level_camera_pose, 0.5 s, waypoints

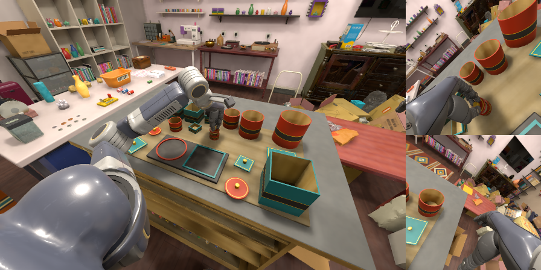R 427 173 250, 0 100 0, 58 0 81, 96, tips 15 -12 123, 21 106 124, 4 106 125, -13 107 122, -28 104 102. L 49 361 484, 0 100 0, -56 -1 -83, 5, tips 16 -33 124, 24 -53 126, 7 -54 126, -10 -43 57, -22 -42 51. Base. Head 36 40. Camera 427, 0 64 76, 100 0 0
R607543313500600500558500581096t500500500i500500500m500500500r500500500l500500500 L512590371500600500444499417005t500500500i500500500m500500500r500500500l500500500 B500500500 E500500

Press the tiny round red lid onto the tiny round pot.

L512594371500600500444500417000t499492498i498503498m500505498r500501500l501501501 E499500
